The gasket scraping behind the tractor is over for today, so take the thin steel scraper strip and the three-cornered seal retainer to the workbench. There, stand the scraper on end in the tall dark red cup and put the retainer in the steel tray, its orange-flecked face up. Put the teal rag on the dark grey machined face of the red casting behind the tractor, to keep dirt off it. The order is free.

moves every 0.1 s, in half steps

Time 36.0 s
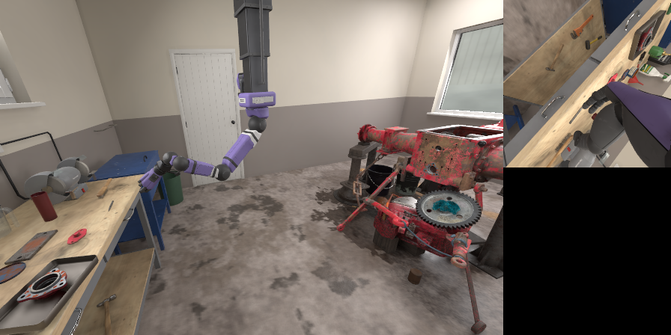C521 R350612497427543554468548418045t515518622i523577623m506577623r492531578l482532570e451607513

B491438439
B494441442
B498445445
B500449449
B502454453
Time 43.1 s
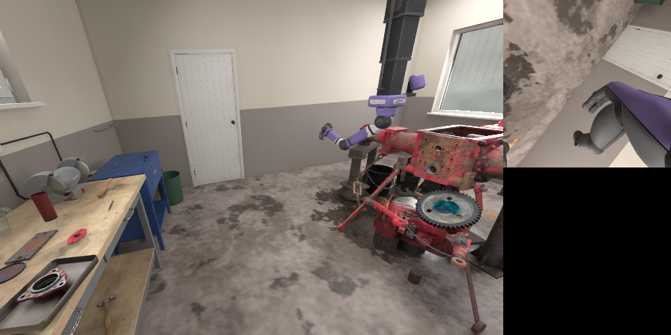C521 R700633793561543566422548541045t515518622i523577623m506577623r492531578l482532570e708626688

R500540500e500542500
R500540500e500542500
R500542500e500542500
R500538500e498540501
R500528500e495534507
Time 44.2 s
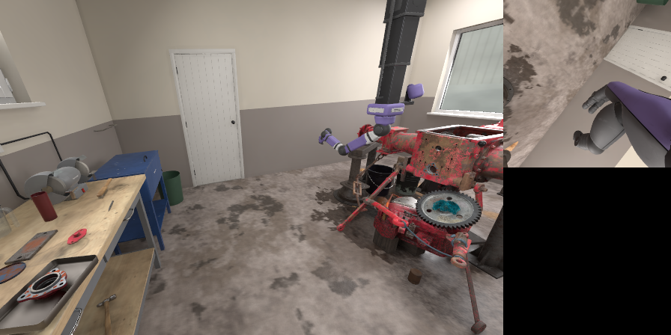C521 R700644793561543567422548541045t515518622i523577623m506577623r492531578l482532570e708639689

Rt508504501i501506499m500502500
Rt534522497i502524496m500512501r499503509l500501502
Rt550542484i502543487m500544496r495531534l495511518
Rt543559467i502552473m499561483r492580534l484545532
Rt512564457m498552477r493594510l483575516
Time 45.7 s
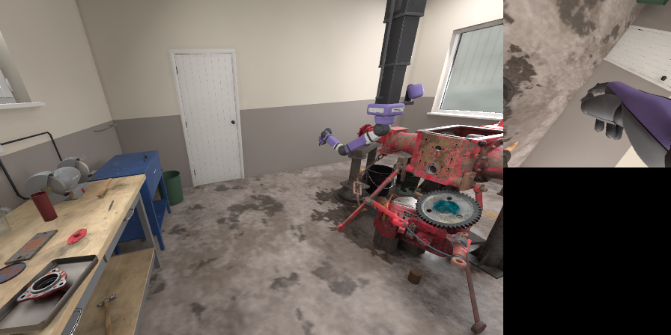C521 R700644793561543567422548541000t533581594i529612615m505530581r491527570l480529569e708639689

Rt500498500m500498492r500499497l502500497
R513504502500502500500t500497502r500499499l501500497
R531510505500504500500t500499500l501500497
R553520507502506499500t499499500
R573528509500510497500l502500498
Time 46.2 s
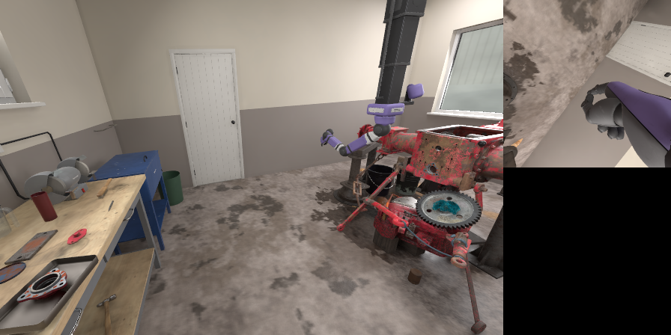C521 R708647795564542564424549544000t533578594i529610616m505529574r492526568l480529566e711641689

R590532507500512497500
R597534507503512497500
R601536501503514497500
R601538495500514497500l501500499
R600536494500514497500
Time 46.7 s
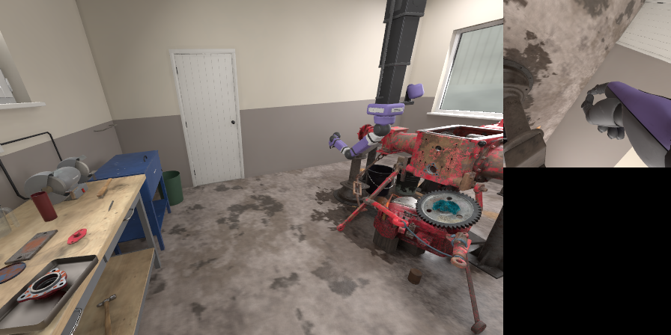C521 R735657796572540556431550553000t532578594i529610616m505529574r492526568l481529565e724649687

R602536490502514499500
R601538483502512499500
R598536480502512499500
R597536475500514497500
R596536471500514497500
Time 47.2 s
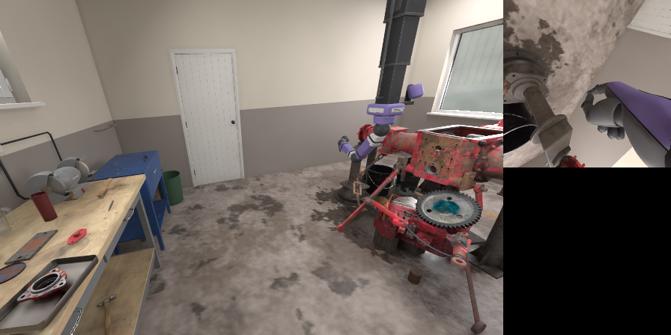C521 R762666791580538547439550562000t532578594i529610616m505529574r492526568l481529565e736657681

R595538467502512499500
R594538462502512499500
R592538456500514500500
R587536455500514500500
R585536449500514500500
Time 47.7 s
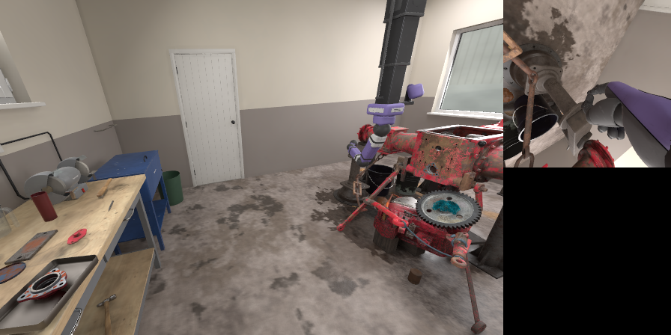C521 R788677780585538537448550569000t532578594i529610616m505529574r492526568l481529565e746663671

R586538443500512500500
R580536440500512500500
R578538437501514502500
R572536434501514502500
R570536428500514503500
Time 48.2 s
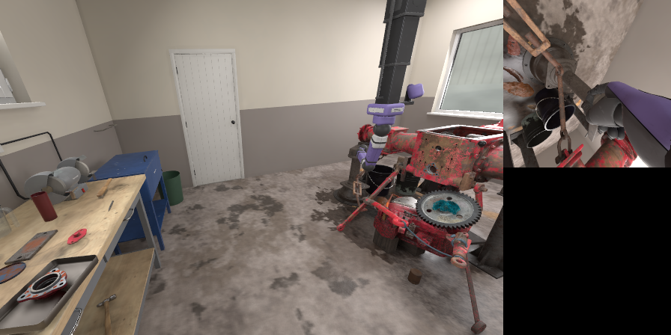C521 R809687763588539526456549575000t532578594i529610616m505529574r492526568l481529565e752669658

R566536423500514503500
R562538421500514503500
R555538417500514503500
R550536413501514504500
R544536410501514504500
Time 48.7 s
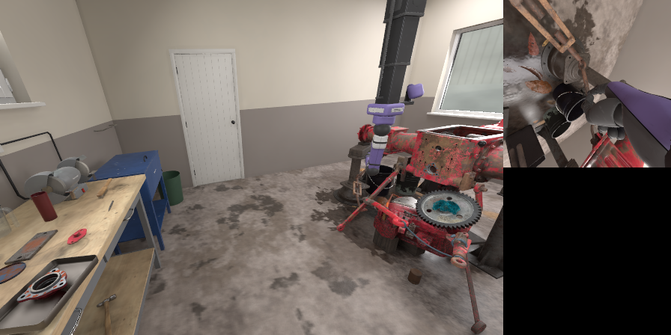C521 R825697740589543515464548580000t532578594i529610616m505529574r492526568l481529565e753672643

R539536407501514504500
R532536405502514506500
R525534403501514507500
R518534401501516507500
R511534402502516509500
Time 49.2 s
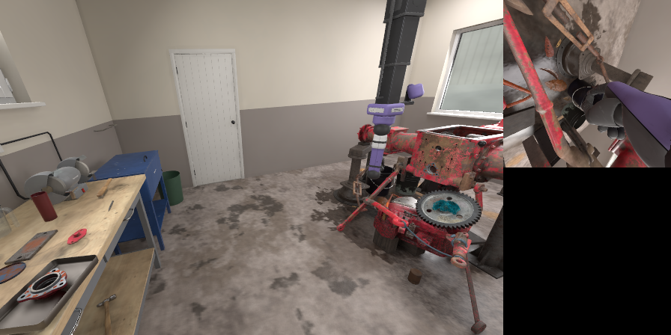C521 R833707714588548503473545585000t532578594i529610616m505529574r492526568l481529565e747674628

R501534399502516509500
R495532399503518510500
R484528401503518510500
R475528403505518512500
R469534405506520516500
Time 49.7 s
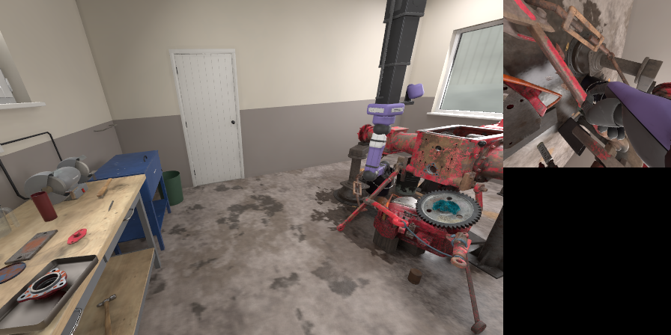C521 R830715686581557491482539590000t532578594i529610616m505529574r492526568l481529565e732672616

R469542411507522518500
R479558426509524523500
R494578440512526529500
R514590454514526532500
R529592463516526534500
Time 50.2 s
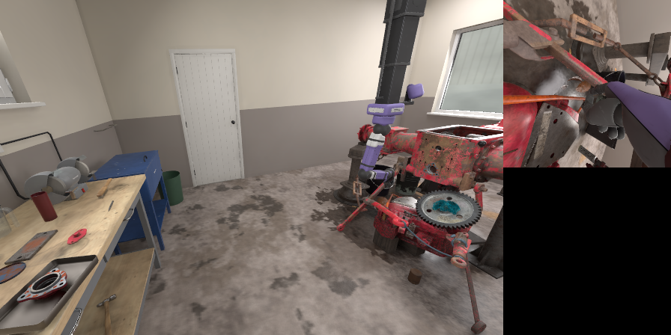C521 R827735669561577481496527596000t532578594i529610616m506529574r492526568l481529565e725671621

R543592464517528538500
R551588462518528540500
R558574454522528542500
R556558442525530542500
R551540430528530542500
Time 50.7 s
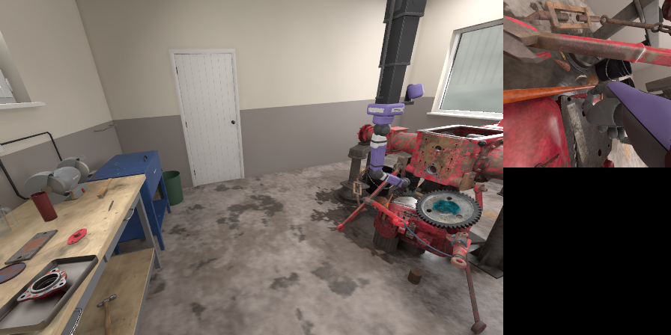C521 R840756656523596487515510598000t532578594i529610616m506529574r492526568l481529565e753673628

R542526425529530541500
R528524437524524532500
R515534459517514523500
R500542482508508512500
R498538494
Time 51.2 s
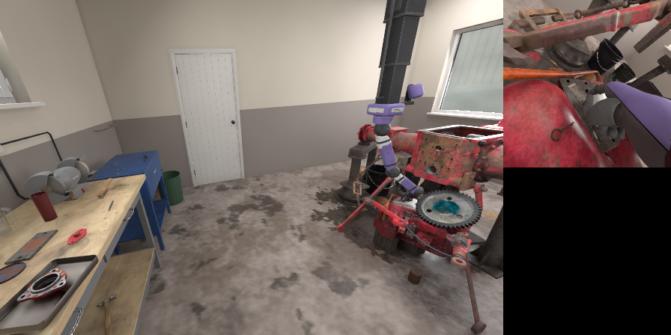C521 R845764644501600500530499595000t532578594i529610616m505529574r492526568l481529565e779667618

R494526500
R497512500
hold
hold
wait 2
R500502500
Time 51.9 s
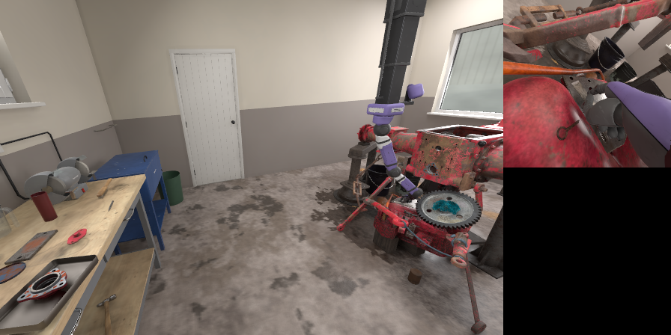C521 R845767644501600500530500595000t532578594i529610616m505529574r492526568l481529565e781667618

R499512498
R497520497
R499516496
R502508499
R502504506498502501500
